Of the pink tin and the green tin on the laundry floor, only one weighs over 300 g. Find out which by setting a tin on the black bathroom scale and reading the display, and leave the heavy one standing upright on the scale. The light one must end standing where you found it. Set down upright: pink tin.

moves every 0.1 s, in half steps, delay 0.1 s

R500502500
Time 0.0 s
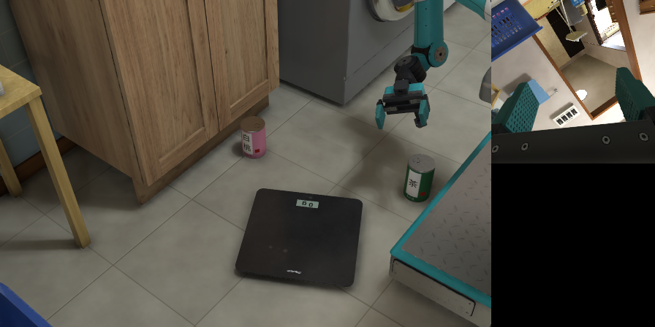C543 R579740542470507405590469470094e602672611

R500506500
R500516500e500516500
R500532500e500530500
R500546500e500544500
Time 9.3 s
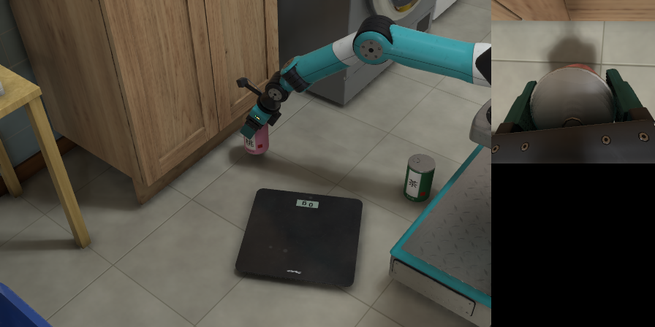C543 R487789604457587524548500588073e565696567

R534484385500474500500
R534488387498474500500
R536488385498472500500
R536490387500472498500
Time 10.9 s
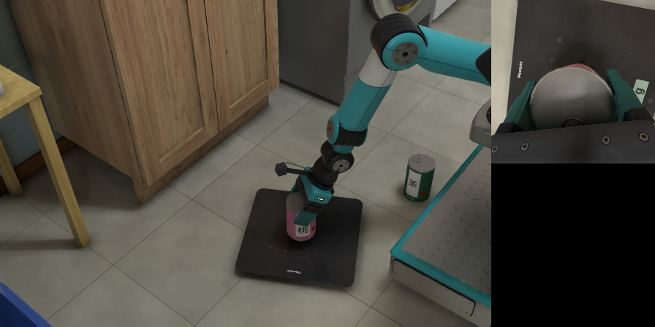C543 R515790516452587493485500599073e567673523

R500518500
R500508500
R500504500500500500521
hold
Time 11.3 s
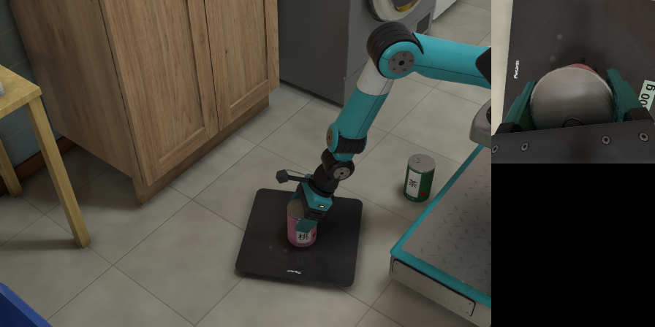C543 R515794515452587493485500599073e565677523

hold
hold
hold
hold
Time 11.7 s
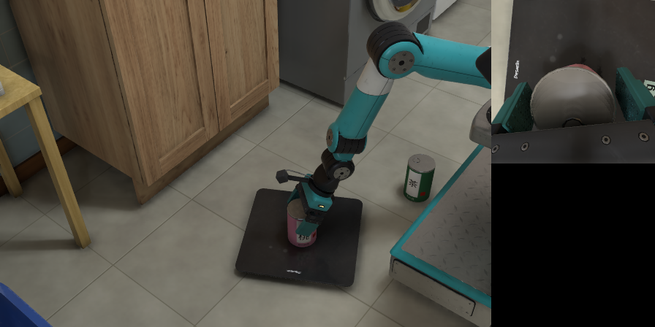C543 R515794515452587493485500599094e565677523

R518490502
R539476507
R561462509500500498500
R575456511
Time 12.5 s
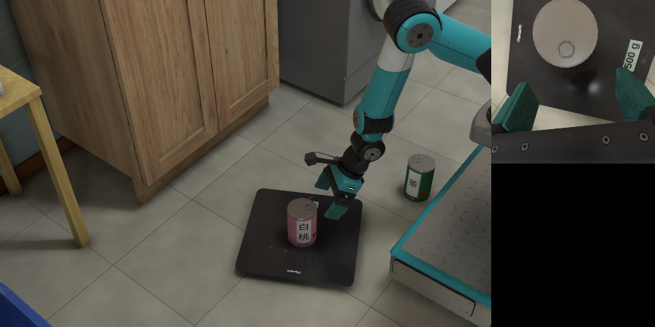C543 R536782518454589493485500599094e574661524

R573482511500500496500
R555490509
R530496506
R510500501
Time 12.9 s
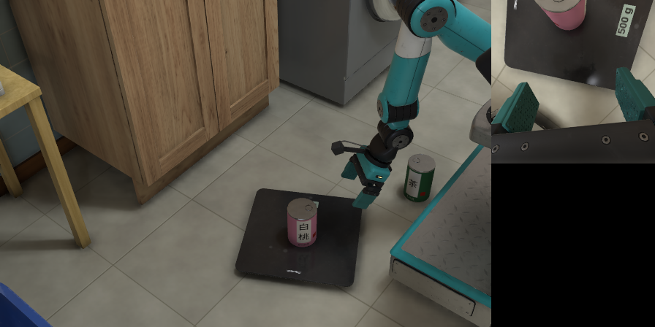C543 R550777520456590494485500599094e579654525

hold
hold
hold
hold
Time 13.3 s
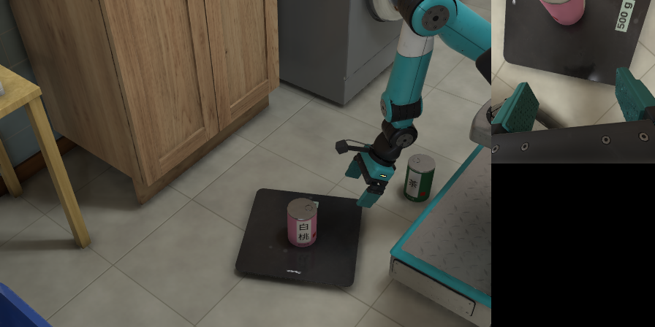C543 R553777521456590494485500599094e579654525

hold
hold
hold
hold
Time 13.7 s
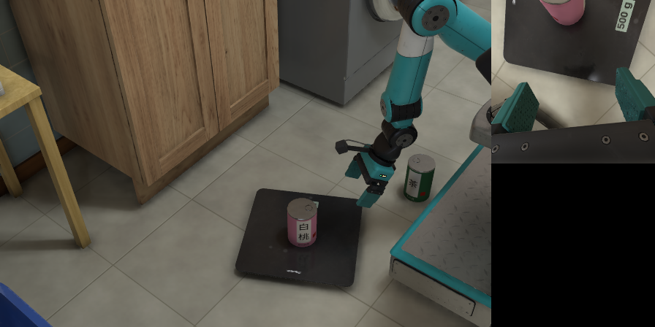C543 R552777521456590494485500599094e579654525

done
